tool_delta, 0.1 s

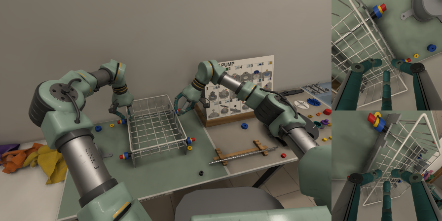R 59 539 559, -48 87 -13, -84 -50 -23, 25, tips 0 -21 147, 18 10 147, -18 10 146. L -197 536 530, 0 100 0, -97 0 -25, 26, tips 0 21 147, 18 -11 147, -18 -10 147. Base. Camera 1571, -1 69 72, 100 2 0

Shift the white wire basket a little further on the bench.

R499500506500500500501i500500500m499500500 L499499506500500500501t500501500i500500500m500500500 B500500500
